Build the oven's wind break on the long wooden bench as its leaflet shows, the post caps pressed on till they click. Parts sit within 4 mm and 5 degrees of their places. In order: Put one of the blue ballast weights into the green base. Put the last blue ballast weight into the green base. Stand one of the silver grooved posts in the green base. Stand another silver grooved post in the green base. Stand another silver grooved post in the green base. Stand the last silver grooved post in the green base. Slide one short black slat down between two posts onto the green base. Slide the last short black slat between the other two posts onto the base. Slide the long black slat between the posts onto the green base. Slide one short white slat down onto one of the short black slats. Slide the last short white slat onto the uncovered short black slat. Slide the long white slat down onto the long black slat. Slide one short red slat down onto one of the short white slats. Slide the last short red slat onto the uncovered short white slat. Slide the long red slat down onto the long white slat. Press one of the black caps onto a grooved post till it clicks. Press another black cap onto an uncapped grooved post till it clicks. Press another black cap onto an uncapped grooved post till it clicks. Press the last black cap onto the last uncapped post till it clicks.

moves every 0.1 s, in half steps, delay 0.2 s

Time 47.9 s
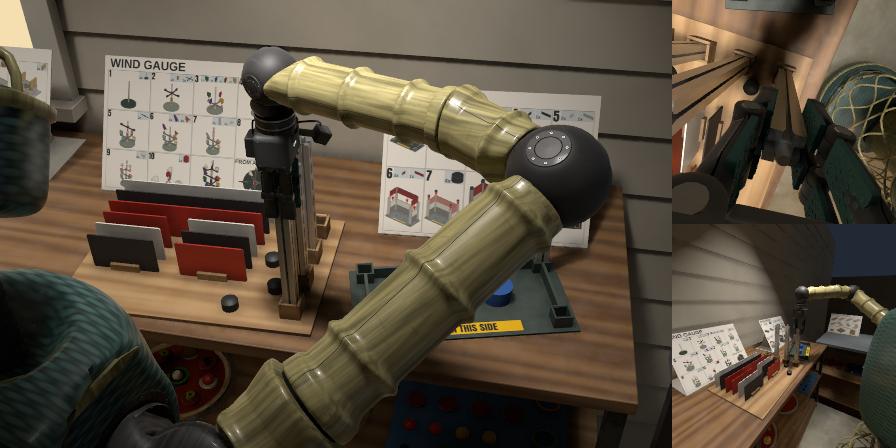C537 R470695521500600499481499402023e556628438

hold
hold
hold
R500488500
R500472500
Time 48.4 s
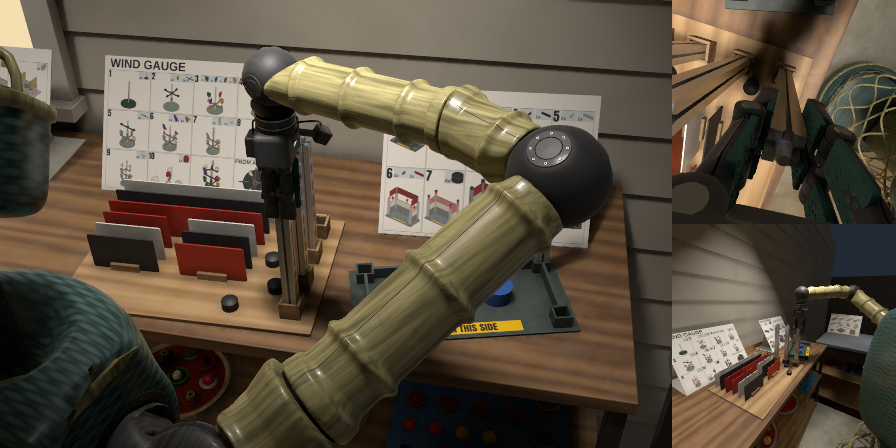C537 R470695521500600499481499402023e557628438

R499444498
R504424499
R529422497
R560434496500496500500e521500460
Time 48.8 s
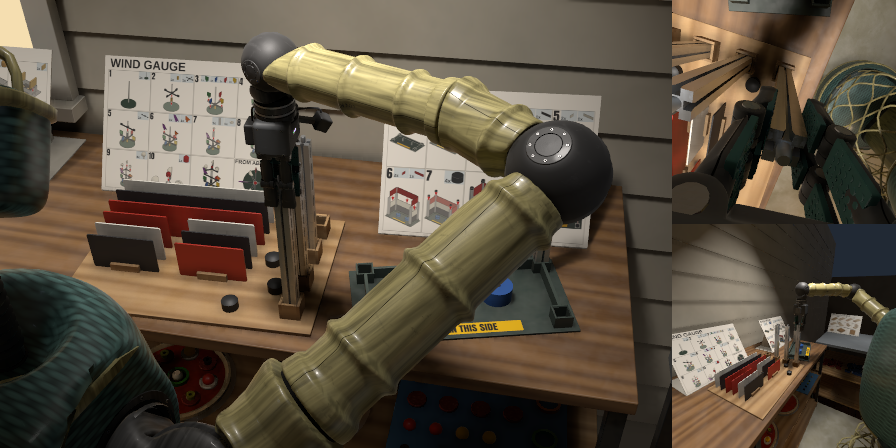C537 R471684521500600499481499402023e555624436

R587464493500494500500
R601492493500494500500
R605506492500494500500
R605506492499494498500
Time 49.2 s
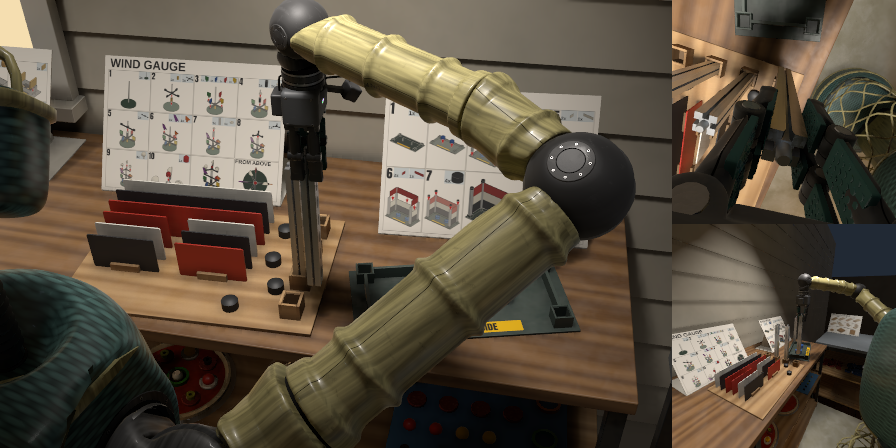C537 R488676520500600499484499401023e562626425

R607506491501494497500
R605506492502494499500
R605506492500494500500
R605506492499494498500e527536458
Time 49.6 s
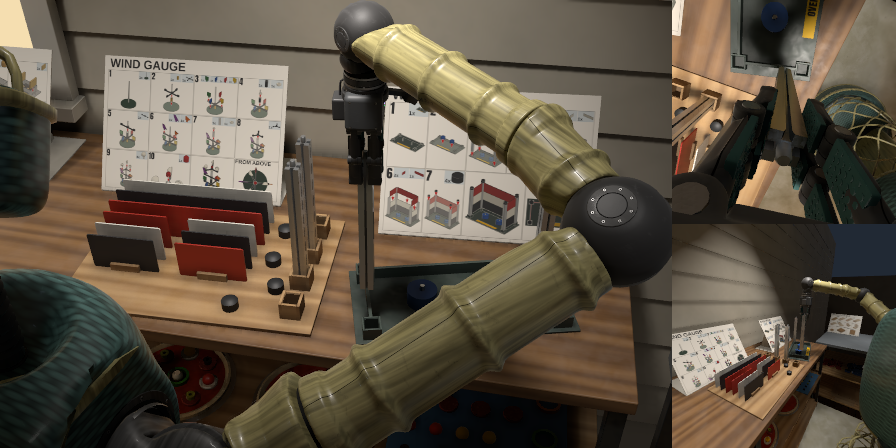C537 R511677518500600500489500401023e570633414

R604506493499494498500
R605506492500494500500
R604506491502494499500
R605506492502492499500
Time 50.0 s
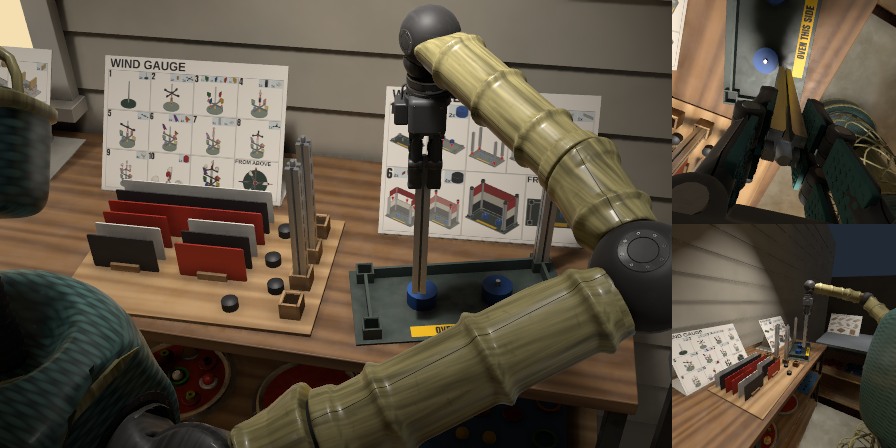C537 R537679516499600499494499400023e575640405

R605504492
R604506493499494498500
R604506493499494498500
R604506493501494497500
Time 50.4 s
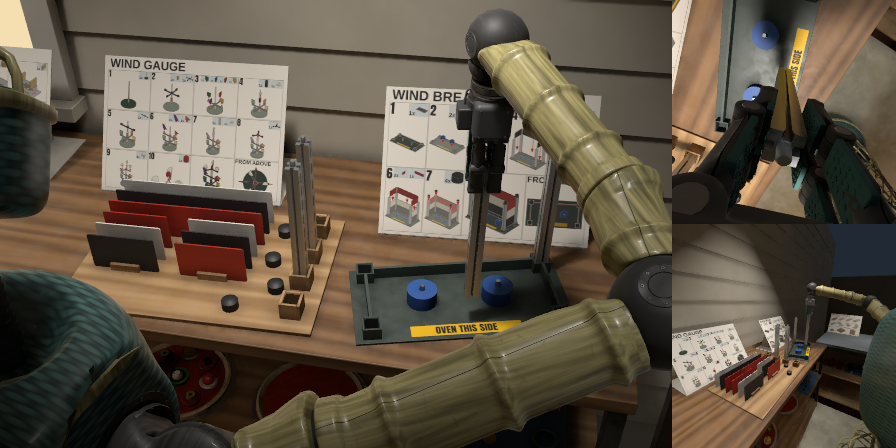C537 R557680514499600499498499400023e578645398

R604504493502494499500e510522486
R603506492502492499500
R595510494499494498500
R580512494499496498500
